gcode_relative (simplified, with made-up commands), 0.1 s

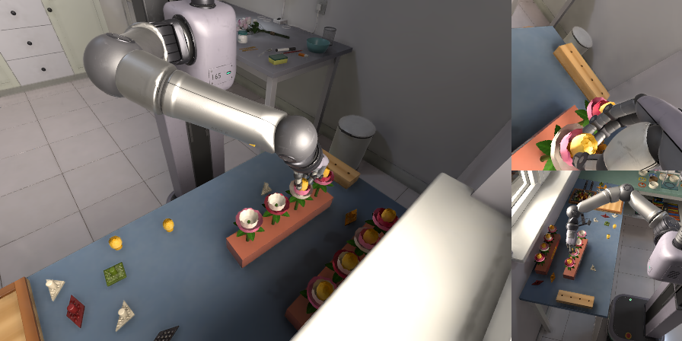R 522 -69 143, 0 0 -100, -7 100 0, 17, tips 12 24 105, 20 54 105, 5 53 105, -8 36 47. Base. Camera 723 -423 549, -51 50 -70, 66 75 6

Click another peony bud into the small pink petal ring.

G91 G1 X-0.6 Y0.5 Z1.6 A0.0 B0.0 C0.0 S2.3
